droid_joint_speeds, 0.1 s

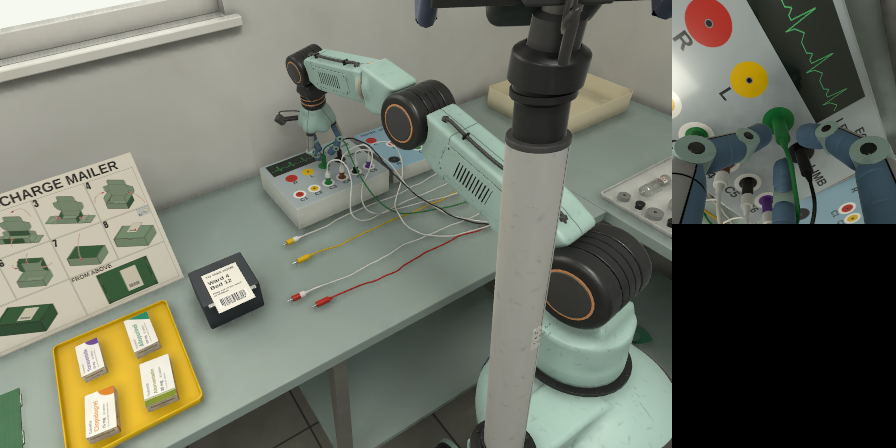R joints -6 58 32 -9 77 67, 699 42 120, 10 -12 -99, 50 -85 16, 24, tips 0 -20 147, 17 10 147, -18 11 147. Torso joints 269. Base. Camera -252 528 785, 67 -36 -65, -52 -85 -6

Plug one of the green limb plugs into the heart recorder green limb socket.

[0.00, -0.14, 0.02, 0.04, 0.08, -0.06, 0.82, 0.000, 0.000, 0.000, 0.000, 0.000, 0.000, 0.000, 0.000, 0.000, 0.000, 0.000, 0.000, 0.00]
